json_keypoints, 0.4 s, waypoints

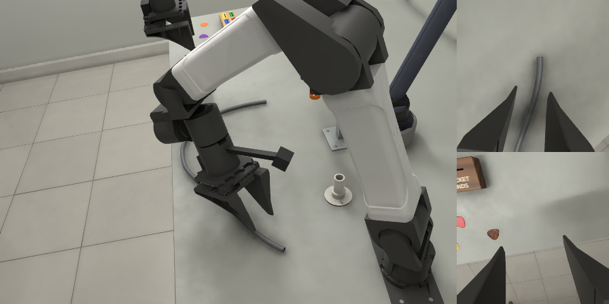R 398 -297 120, -4 -2 -100, -9 100 -1, 75. L 268 212 44, -23 29 -93, 72 69 3, 40. Camera 252 627 570, 9 -74 -67, -99 1 -13
{"right": {"points": [402.6, -295.0, 239.9, 401.9, -344.4, 120.6, 393.6, -249.8, 119.3]}, "left": {"points": [296.1, 177.5, 155.4, 289.7, 232.6, 44.8, 246.6, 190.9, 42.8]}}

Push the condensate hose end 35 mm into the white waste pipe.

{"left": {"points": [305.7, 173.3, 122.7, 292.4, 232.4, 16.2, 255.0, 198.6, 14.0]}}
